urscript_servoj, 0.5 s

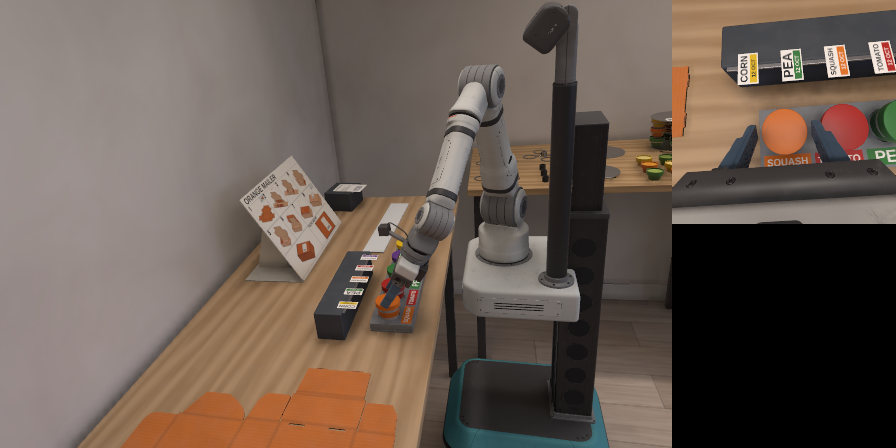R joints -72 17 117 -46 44 104, 317 429 83, 53 2 -85, 3 -100 0, 66. Torso joints 413. Base. Camera 47 1439 730, 32 -86 -39, -95 -29 -13
servoj([-1.2557, 0.3046, 2.0409, -0.8050, 0.7648, 1.8152])
rq_move(102)
set_torso([0.413])
set_base([0.000, 0.000, 0.0000])

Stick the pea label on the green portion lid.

servoj([-1.0552, 0.3065, 1.8647, -0.3121, 0.8538, 1.2332])
rq_move(162)
set_base([0.000, 0.000, -0.0002])
